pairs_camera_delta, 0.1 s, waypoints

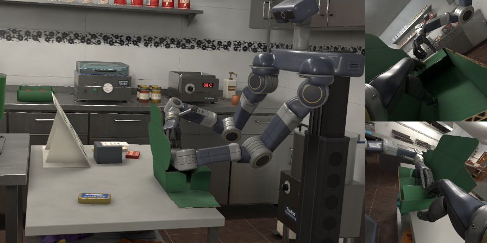R -24 113 2097, 19 95 -23, -32 -17 -93, 55, tips 15 12 125, 21 82 126, 4 82 125, -12 83 122, -28 85 109. L -31 186 1965, -20 68 71, 16 74 -66, 96, tips 15 7 124, 21 -106 124, 4 -106 126, -13 -107 122, -28 -104 102. Base. Camera 544, 5 -99 -16

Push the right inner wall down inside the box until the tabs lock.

R: position x=+15 y=+8 z=-21 rotation rx=+9.2 ry=-23.8 rz=+12.4 grip=-1 thumb thumb_x=+0 thumb_y=+0 thumb_z=+0 index index_x=+0 index_y=+0 index_z=+0 middle middle_x=+0 middle_y=-1 middle_z=+0 ring ring_x=+0 ring_y=+0 ring_z=+0 little little_x=+0 little_y=+0 little_z=+0 | L: position x=+0 y=+4 z=+2 rotation rx=+0.2 ry=+0.1 rz=-0.3 thumb thumb_x=+0 thumb_y=+0 thumb_z=+0 index index_x=+0 index_y=+0 index_z=+0 middle middle_x=+0 middle_y=+3 middle_z=+0 ring ring_x=+0 ring_y=-1 ring_z=+0 | base forward=+0 left=+0 turn_left=+0.0
